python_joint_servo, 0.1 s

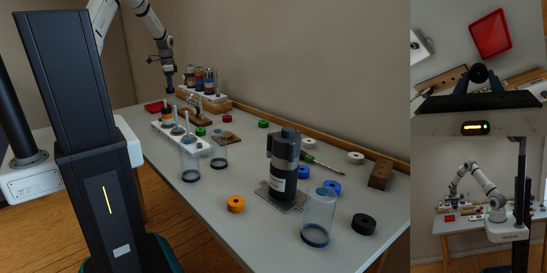R joints 50 41 93 0 46 56, 438 -444 126, 0 0 -100, 96 -27 0, 44. Torso joints 537. Base. Camera -808 3 465, 80 -41 -44, -48 -88 -6
arm.servo_j([0.867, 0.722, 1.626, 0.003, 0.795, 0.973])
arm.gripper.move(0.044)
torso.move(0.537)
base.move(0.000, 0.000, 0.000)

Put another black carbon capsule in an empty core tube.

arm.servo_j([0.917, 0.618, 1.780, 0.000, 0.750, 0.926])
arm.gripper.move(0.040)
